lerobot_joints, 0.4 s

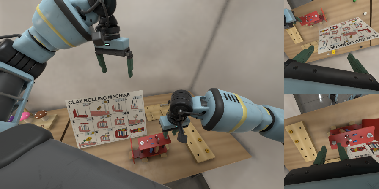R joints 100 20 -92 109 -95 88 -121, 386 -30 179, 0 -1 -100, -50 87 0, 36. L joints 121 44 -73 99 -73 115 -120, 440 236 435, 0 0 -100, 0 100 0, 110. Torso joints 486. Base. Camera 134 27 617, 72 24 -65, 31 -95 0
{"right_j1.pos": 100.4, "right_j2.pos": 19.5, "right_j3.pos": -92.1, "right_j4.pos": 108.6, "right_j5.pos": -95.1, "right_j6.pos": 88.3, "right_j7.pos": -120.8, "right_grip.pos": 32, "left_j1.pos": 120.5, "left_j2.pos": 43.5, "left_j3.pos": -73.3, "left_j4.pos": 98.5, "left_j5.pos": -73.3, "left_j6.pos": 114.8, "left_j7.pos": -119.6, "left_grip.pos": 100, "t1.pos": 486.0, "forward.pos": 0.0, "left.pos": 0.0, "turn_left.pos": 0.0}

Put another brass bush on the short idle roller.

{"right_j1.pos": 98.6, "right_j2.pos": 33.3, "right_j3.pos": -93.1, "right_j4.pos": 113.5, "right_j5.pos": -97.9, "right_j6.pos": 86.2, "right_j7.pos": -122.7, "right_grip.pos": 33, "left_j1.pos": 120.5, "left_j2.pos": 43.6, "left_j3.pos": -73.2, "left_j4.pos": 98.6, "left_j5.pos": -73.3, "left_j6.pos": 114.8, "left_j7.pos": -119.6, "left_grip.pos": 100, "t1.pos": 486.0, "forward.pos": 0.0, "left.pos": 0.0, "turn_left.pos": 0.0}
